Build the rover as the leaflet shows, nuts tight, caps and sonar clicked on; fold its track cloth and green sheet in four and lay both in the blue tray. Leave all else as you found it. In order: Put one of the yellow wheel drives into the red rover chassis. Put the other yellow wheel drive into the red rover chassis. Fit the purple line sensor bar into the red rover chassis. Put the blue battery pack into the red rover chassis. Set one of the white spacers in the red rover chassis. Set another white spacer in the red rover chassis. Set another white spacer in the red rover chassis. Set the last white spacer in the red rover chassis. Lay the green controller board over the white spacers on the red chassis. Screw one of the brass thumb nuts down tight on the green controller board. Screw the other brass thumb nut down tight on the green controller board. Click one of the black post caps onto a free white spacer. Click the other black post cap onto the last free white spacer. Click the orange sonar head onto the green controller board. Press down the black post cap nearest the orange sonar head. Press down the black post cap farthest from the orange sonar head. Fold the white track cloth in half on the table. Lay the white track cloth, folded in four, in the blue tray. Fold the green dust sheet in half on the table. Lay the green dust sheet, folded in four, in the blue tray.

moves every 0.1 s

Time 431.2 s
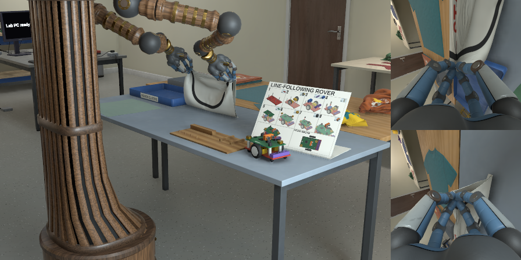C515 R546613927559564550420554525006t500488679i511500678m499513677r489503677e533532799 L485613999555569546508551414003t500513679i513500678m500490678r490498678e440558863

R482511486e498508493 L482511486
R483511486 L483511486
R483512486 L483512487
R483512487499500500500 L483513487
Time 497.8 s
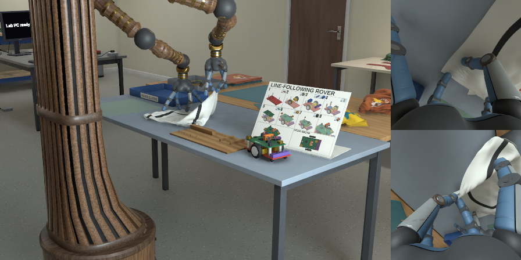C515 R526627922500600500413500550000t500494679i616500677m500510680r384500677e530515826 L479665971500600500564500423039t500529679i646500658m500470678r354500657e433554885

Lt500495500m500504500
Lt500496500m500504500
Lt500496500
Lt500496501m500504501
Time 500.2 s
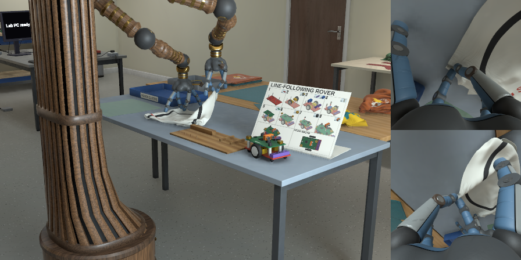C515 R526627922500600500413500550000t500494679i616500677m500510680r384500677e530515826 L479664971500600500564500423000t500505680i630500670m499488680r371500670e433554885

Li492500505r508500505
Li492500505r509500505
Li491500504r509500504
Li493500503r508500504
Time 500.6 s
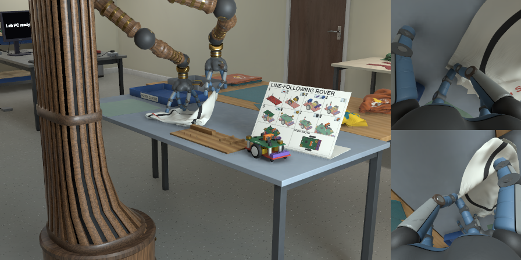C515 R526627922500600500413500550000t500494679i616500677m500510680r384500677e530515826 L479664971500600500564500423000t500505680i619500675m499488680r381500675e433554885

Li495500502
hold
Li498500501
hold
L498500500
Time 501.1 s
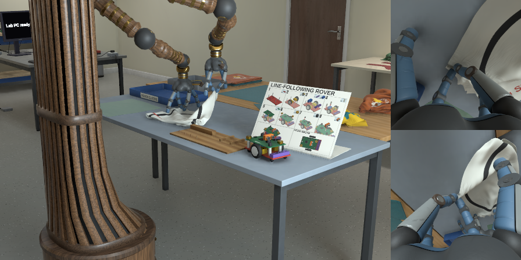C515 R526627922500600500413500550000t500494679i616500677m500510680r384500677e530515826 L479664971500600500564500423000t500505680i616500677m499488680r384500677e433554885

L498497500e503496503
R499498500 L498490500
R499497499 L499483499
R499497498 L499477500
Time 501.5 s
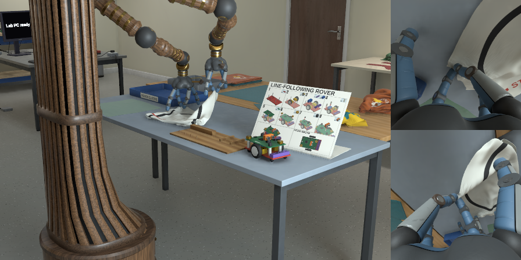C515 R526627922500600500413500550000t500494679i616500677m500510680r384500677e530515826 L479659971500600500564500423000t500505680i616500677m499488680r385500677e434552883

R500496498500501500500 L498471502
R501494498 L497466503
R502492497500502500500 L497462506e511485499
R503491496 L497460509e512483501
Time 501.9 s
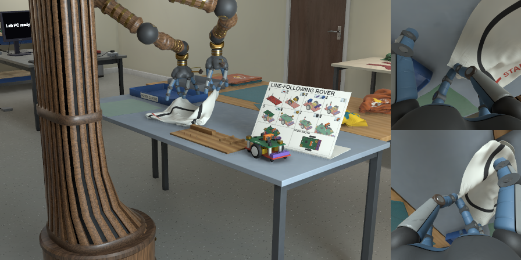C515 R527624920500600500414500552000t500494679i616500677m500510680r384500677e531514824 L479644973501600500564500423000t500505680i616500677m499488680r385500677e437547880

R503490496500501500500 L496461509e511484503
R502489497501502499500 L496463508500499500500
R501488497501502499500 L496464508501500499500
R501486496501502499500 L497464508501500499500
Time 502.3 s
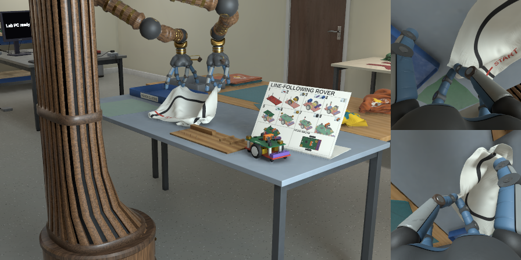C515 R529620919501600501416500554000t500494679i616500677m500510680r384500677e532511821 L477627976502600501564500423000t500505680i616500677m499488680r385500677e441541878

R502484496501502498500 L497465508501500499500
R502482498502502498500e503489496 L499465508502500499500
R501481499502502498500 L499466508502500498500
R501478499502502497500 L500465506502500497500e509484500
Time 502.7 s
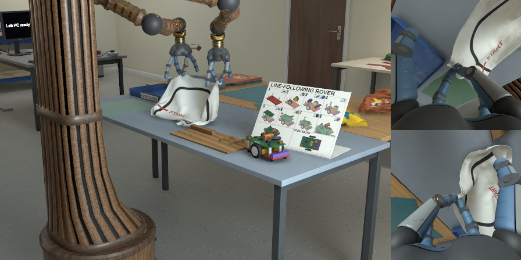C515 R530612918504600504418501557000t500494679i616500677m500510680r384500677e533506818 L478612980505600504564500423000t500505680i616500677m499488680r385500677e443536877

R502474499503501496500 L500464505503500497500
R502469500503500496500 L501463504503500497500
R503465502503500496500e503481495 L502463504503500496500
R504462503503500496500e503479496 L502463505504500496500
